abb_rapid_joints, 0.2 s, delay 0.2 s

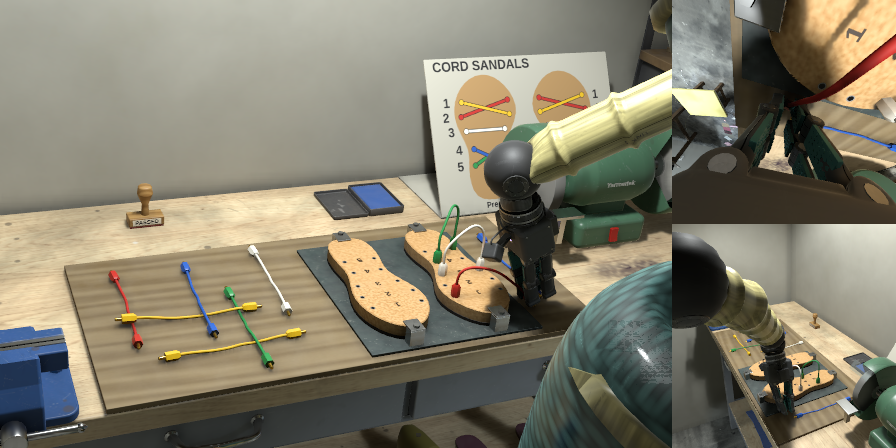R joints 145 52 15 119 94 72 -28, 594 -483 896, -8 -36 -93, 96 -28 2, 13. Torso joints 589. Camera -191 627 1652, 67 -58 -46, -62 -78 8
MoveAbsJ [145.1,52.0,14.6,119.0,94.4,72.0,-27.6], vmax, fine, tool0;
g_MoveTo 12.6;
Set_torso [588.6];

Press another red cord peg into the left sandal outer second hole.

MoveAbsJ [148.2,55.4,14.6,118.6,96.5,71.7,-32.1], vmax, fine, tool0;
g_MoveTo 0.1;
